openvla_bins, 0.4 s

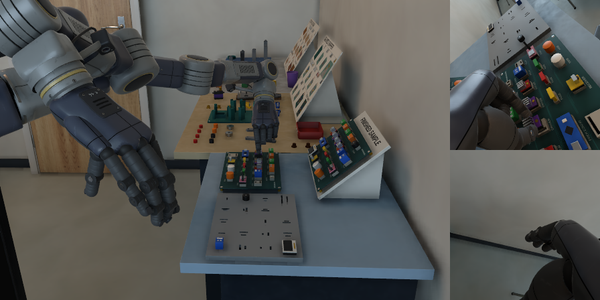R -117 57 548, 2 93 38, 90 15 -42, 96, tips 15 -12 123, 21 106 124, 4 106 125, -13 107 122, -28 104 102. L 100 -4 1334, 1 95 32, 5 -32 95, 1, tips 15 -35 124, 16 -58 126, 7 -45 63, -10 -43 56, -22 -42 51. Base. Camera 1355, -3 -93 -38

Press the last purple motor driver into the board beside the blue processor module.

128 128 128 128 128 128 255 128 128 128 128 128 128 128 128 128 128 128 128 128 128 128 128 134 131 128 127 128 0 128 128 128 128 128 128 128 128 128 128 128 128 128 128 128 128 128 128
